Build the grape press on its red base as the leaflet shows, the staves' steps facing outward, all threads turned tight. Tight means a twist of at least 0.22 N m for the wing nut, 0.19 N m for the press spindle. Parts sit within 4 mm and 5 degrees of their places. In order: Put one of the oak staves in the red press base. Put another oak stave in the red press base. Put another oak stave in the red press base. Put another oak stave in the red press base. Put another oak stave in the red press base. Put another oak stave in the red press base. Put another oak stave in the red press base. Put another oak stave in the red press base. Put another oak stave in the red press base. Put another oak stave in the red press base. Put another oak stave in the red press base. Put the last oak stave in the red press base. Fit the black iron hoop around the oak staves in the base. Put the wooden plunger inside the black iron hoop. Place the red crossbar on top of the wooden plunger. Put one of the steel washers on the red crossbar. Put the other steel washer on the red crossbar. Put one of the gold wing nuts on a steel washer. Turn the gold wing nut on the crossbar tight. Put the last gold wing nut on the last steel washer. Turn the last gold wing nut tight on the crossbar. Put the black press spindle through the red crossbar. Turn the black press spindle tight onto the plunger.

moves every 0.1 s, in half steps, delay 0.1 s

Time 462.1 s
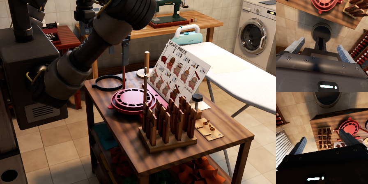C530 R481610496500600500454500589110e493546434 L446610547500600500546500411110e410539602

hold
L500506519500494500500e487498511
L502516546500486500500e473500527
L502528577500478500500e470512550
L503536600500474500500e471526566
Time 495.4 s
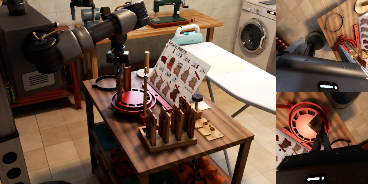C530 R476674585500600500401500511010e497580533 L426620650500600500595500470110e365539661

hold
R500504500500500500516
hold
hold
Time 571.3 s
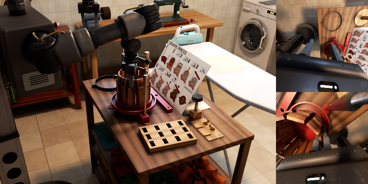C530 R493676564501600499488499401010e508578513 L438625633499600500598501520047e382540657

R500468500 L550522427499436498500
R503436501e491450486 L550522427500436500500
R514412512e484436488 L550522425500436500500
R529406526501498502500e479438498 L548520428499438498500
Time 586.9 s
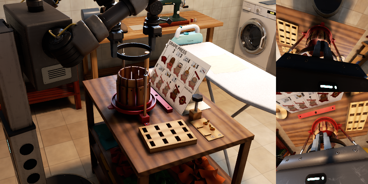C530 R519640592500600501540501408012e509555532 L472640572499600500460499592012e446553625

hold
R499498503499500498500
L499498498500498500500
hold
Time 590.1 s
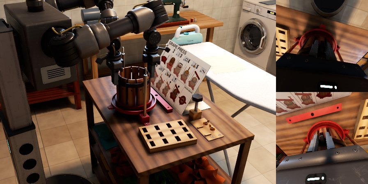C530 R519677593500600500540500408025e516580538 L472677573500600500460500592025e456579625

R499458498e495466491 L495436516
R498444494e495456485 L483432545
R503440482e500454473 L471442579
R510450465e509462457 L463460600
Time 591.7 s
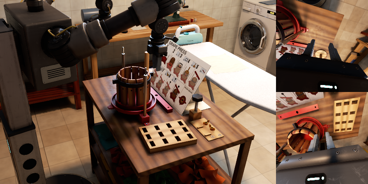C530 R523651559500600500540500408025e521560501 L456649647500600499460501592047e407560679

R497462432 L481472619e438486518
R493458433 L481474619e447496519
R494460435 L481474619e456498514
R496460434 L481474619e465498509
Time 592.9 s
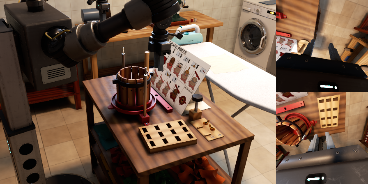C530 R522637532500600500540500408025e515553472 L448638696500600500460500592047e389557685

B500500491
B500500477
R501502497 L503500497 B500500461
R502502493 B500500448
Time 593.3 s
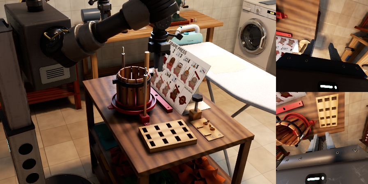C530 R522637528500600499537499407025e513553469 L452638695500600500463500593047e393557685

L504498494 B500500437
L503498497500502500500 B500500430
B500500428
R497498499 B500500430
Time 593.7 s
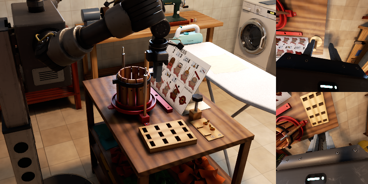C530 R518637503500600500520500402025e499553447 L480638680500600500480500598047e419557681

B500500438
B500500447
R499500503 B500500460
R499500504 L497500503 B500500475
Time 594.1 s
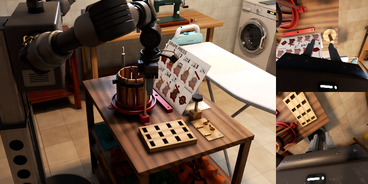C530 R509637479500600500502500400025e480553427 L505638659500600500499500600047e445557672

hold
R502498506500500500500 L496500506500498500500
hold
L499500503
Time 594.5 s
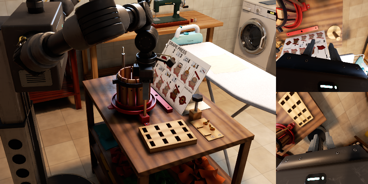C530 R506637474500600500497500400025e475553423 L510638654500600500503500600047e451557669

hold
hold
hold
hold
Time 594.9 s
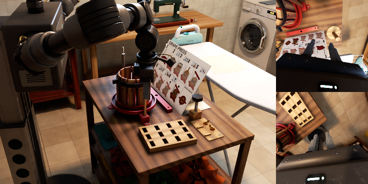C530 R506637474500600500497500400025e475553423 L509638655500600500503500600047e451557670

L505524522
L512548544
L517574566
L522582575
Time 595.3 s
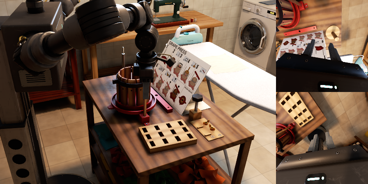C530 R506637474500600500497500400025e475553423 L510642659500600500503500600047e451560671

L522590581
L522590581e521574514
L520590582e523582512
L521588577e525584505
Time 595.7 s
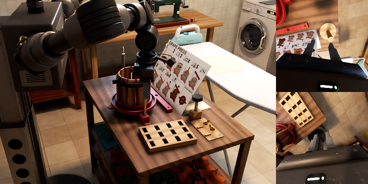C530 R506637474500600500497500400025e475553423 L515660674499600500503500600047e456572673

L517580560e523574499
L510568537
L505540515
L501512504
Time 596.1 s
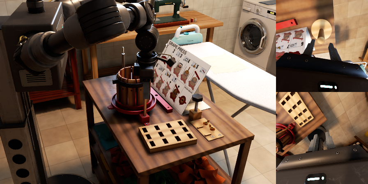C530 R506637474500600500497500400025e475553423 L518676687499600499503501600047e461587673

hold
hold
hold
L500514494
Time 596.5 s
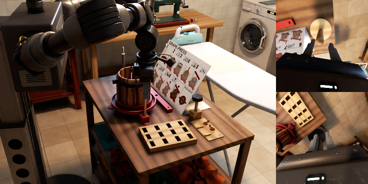C530 R506637474500600500497500400025e475553423 L518678687500600500503500600047e461588673

L498528486
L496540487
L498542494e500536506
L499544498
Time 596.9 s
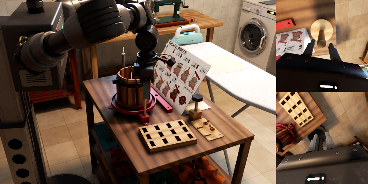C530 R506637474500600500497500400025e475553423 L518682685500600500503500600047e461590673

L500538500
L502524499
L500508500499500498460
L499500498499500498460
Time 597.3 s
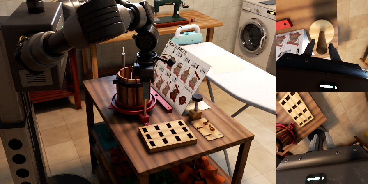C530 R506637474500600500497500400025e475553423 L518690685500600500503500600047e462596673

L497498499500500500460
L500500500500500500467
L500494500
L500470500
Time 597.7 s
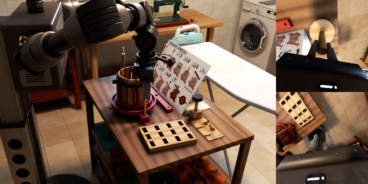C530 R506637474500600500497500400025e475553423 L518690685500600500503500600029e461596674

L500440500
L500416500
L495404497
L486400490
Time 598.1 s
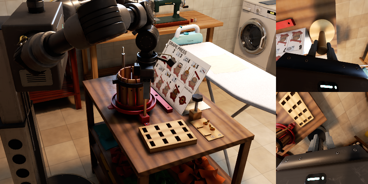C530 R507637474500600500497500400025e475553423 L518680685500600500503500600029e460591674

L477400480
L469408462e463434514
L464414446e461430510
L472432433e474436498
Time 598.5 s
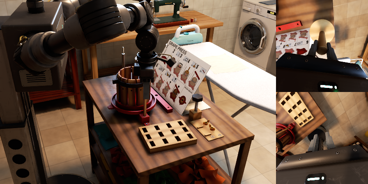C530 R506637474500600500497500400025e475553423 L514661681501600500503500600029e454578677

L486446425e490450488
L504462406e512458473
L516470386e527460460
L517472375e535466453
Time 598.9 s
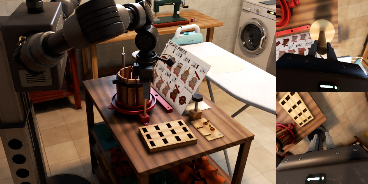C530 R506637474500600500497500400025e475553423 L510649666501600500503500600029e451568675

L514466374e536466449
L509454377e532454442
L503448384e525450440
L495444386e519452441
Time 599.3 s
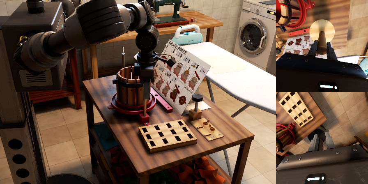C530 R507637474500600500497500400025e475553423 L514643641500600500503500600029e458560665

L489444388e512446438
L478452385e508446439
L467466384
L454480382
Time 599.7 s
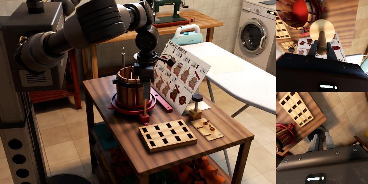C530 R506637474500600500497500400025e475553423 L511632618500600500503500600029e461549653

L447490387
L445498387
L448502395e520488445
L459510419
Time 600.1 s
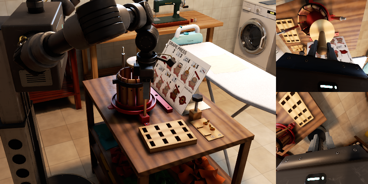C530 R506637474500600500497500400025e475553423 L502630595501600500503500600029e464546643

L473518448
L488516476
hold
L501500502
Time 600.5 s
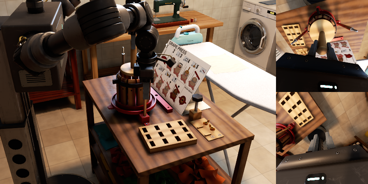C530 R506637474500600500497500400025e475553423 L495633583500600500503500600029e467546636

hold
hold
hold
L499514498
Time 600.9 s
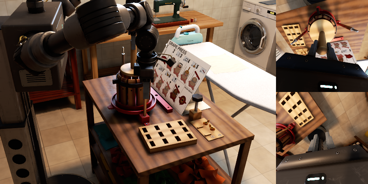C530 R506637474500600500497500400025e475553423 L495633583500600500503500600029e468546636

L499532498
L498548501
L498558501
L498574501
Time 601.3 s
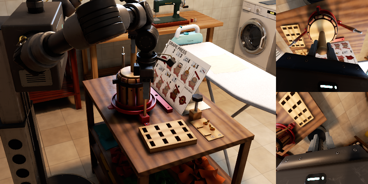C530 R506637474500600500497500400025e475553423 L495639583501600500503500600029e470549636

L499588498e533554492
L500596500e535560491
L500594500e533562492
L498578501e527556493
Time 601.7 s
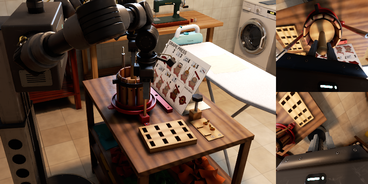C530 R506637474500600500497500400025e475553423 L495656582500600500503500600029e477560635

L498564501e520546491
L498544501
L498530501
L500512500
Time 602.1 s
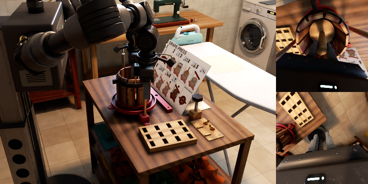C530 R506637474500600500497500400025e475553423 L495670583500600500503500600029e481570634

hold
hold
L498502501500500500512
hold
hold
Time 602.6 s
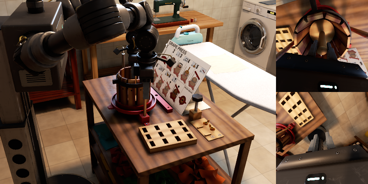C530 R506637474500600500497500400025e475553423 L495672583501600500503500600029e482571634

hold
L500500500
hold
L500482500
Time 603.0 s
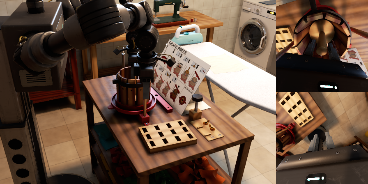C530 R506637474500600500497500400025e475553423 L495672583500600500503500600041e482572634

L500454500
L515434508500506500500
L542432520500518500500
L570452536500532500500
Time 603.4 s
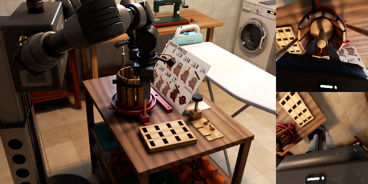C530 R506637474500600500497500400025e475553423 L497663584501600500506500600041e479566635

L594476550500542500500e492484501
L593502563501546502500
L575522570500546500500
L550542572502542499500
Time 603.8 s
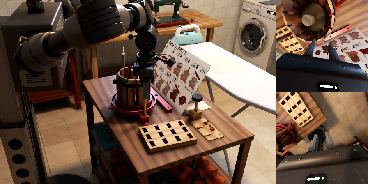C530 R506637474500600500497500400025e475553423 L515659594499600500534501594041e477563636

L533556569501540497500e506546532
L530574562499542498500e510564532
L536594554500544500500e517584522
L543608541502548499500e524598503
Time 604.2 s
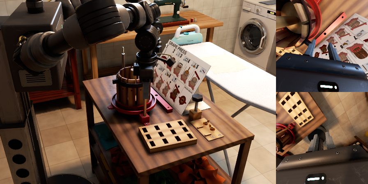C530 R506637474500600500497500400025e475553423 L522672607500600499560501580041e479571642

L541614529502550499500e524598490
L531616513499550498500e521598481
L515618493499548498500e520592477
L500610481499542498500e514582472
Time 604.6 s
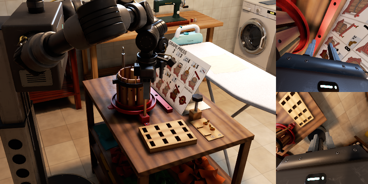C530 R507637474500600500497500400025e475553423 L530695612499600500583501555041e484591640

L496592480501530497500
L498564486501516497500
L499528492
hold
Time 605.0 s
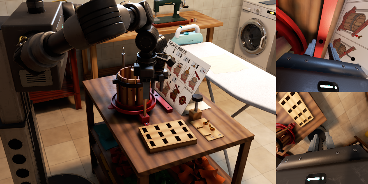C530 R506637474500600500497500400025e475553423 L529711609500600500592500539041e486605635

hold
hold
hold
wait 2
L499498503
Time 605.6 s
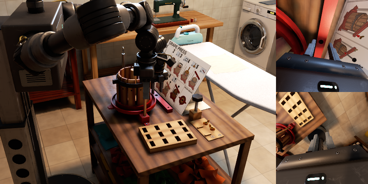C530 R506637474500600500497500400025e475553423 L529712609500600500592500539041e486605635

hold
hold
hold
L499520496
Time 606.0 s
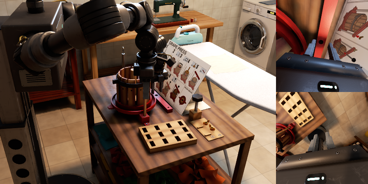C530 R506637474500600500497500400025e475553423 L529711609500600500592500540041e486605635

L496538495
L496548495
L497544499e499546492
L499528498498502501500e496536499
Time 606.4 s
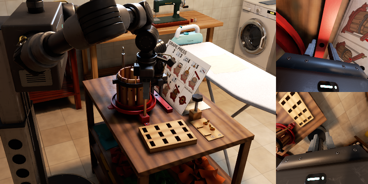C530 R506637474500600500497500400025e475553423 L529719609500600500592500540041e486610633

L498510501500500500460
L500500500500500500500
hold
hold
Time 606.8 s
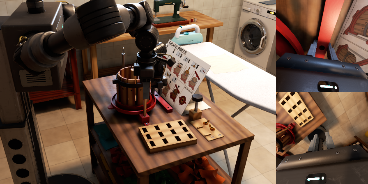C530 R506637474500600500497500400025e475553423 L528721609500600500592500539032e485614633

L500494500
L500468500
L500436500
L502408499
L498396501
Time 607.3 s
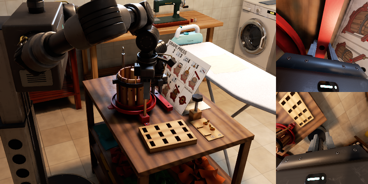C530 R507637474500600500497500400025e475553423 L529716609500600500592500539032e485610635

L499390503
L501390508
L502398512
L499402511
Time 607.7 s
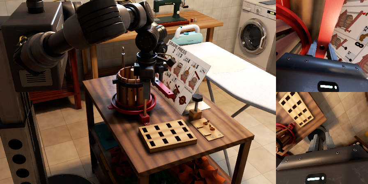C530 R506637474500600500497500400025e475553423 L529695609500600500592500539032e484596640

L491396505
L477386493
L455388472
L438394451e476426510
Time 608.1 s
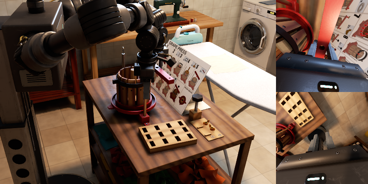C530 R507637474500600500497500400025e475553423 L527675610500600500592500539032e481582644

L427402437e475416495
L422406433e475414487
L422408433e476420483
L422410433e471414474
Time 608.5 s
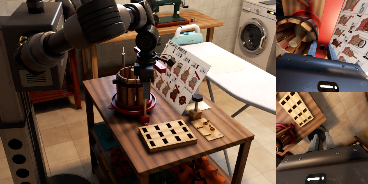C530 R506637474500600500497500400025e475553423 L514656599500600500592500539032e476567644

L425418436e471420469
L431432440e476438472
L451472453e493474479
L474510471e508504485
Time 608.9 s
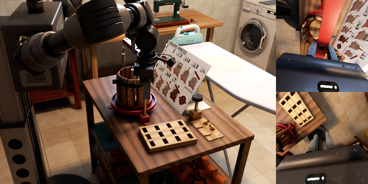C530 R506637474500600500497500400025e475553423 L499640587500600500592500539032e471552639

L492520488e510512493
L499508496e504504499
hold
L496496499500498500500
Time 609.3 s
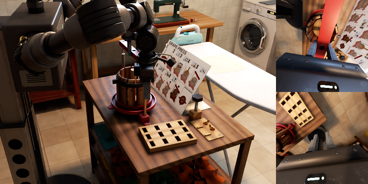C530 R507637474500600500497500400025e475553423 L496642583500600500592500539032e472553637

hold
hold
L500504500
L500512500
